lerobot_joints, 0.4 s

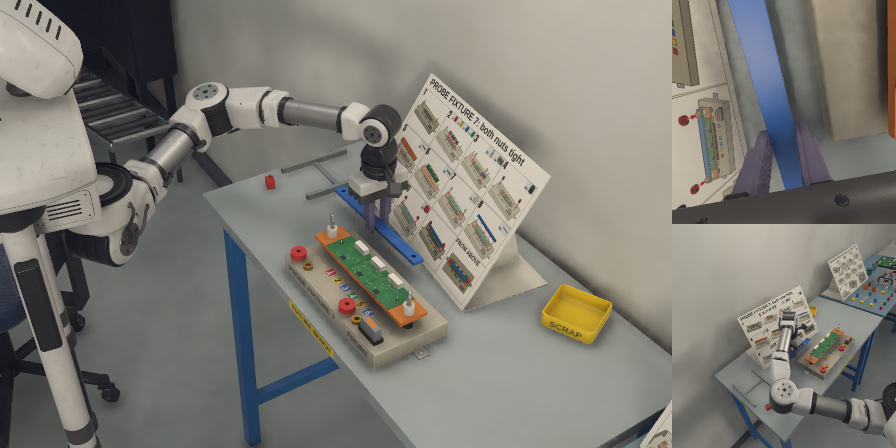R joints -47 100 84 95 79 95 32, 769 -13 49, 0 0 -100, -99 -16 0, 23. Torso joints 535. Base. Camera 178 -1259 1097, 30 74 -61, 93 -37 0
{"j1.pos": -46.9, "j2.pos": 100.0, "j3.pos": 83.6, "j4.pos": 94.7, "j5.pos": 79.4, "j6.pos": 95.4, "j7.pos": 31.6, "grip.pos": 21, "t1.pos": 534.6, "forward.pos": 0.0, "left.pos": 0.0, "turn_left.pos": 0.0}

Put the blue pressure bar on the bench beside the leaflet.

{"j1.pos": -47.0, "j2.pos": 98.7, "j3.pos": 85.5, "j4.pos": 95.8, "j5.pos": 81.3, "j6.pos": 93.8, "j7.pos": 31.1, "grip.pos": 32, "t1.pos": 534.6, "forward.pos": 0.0, "left.pos": 0.0, "turn_left.pos": 0.0}
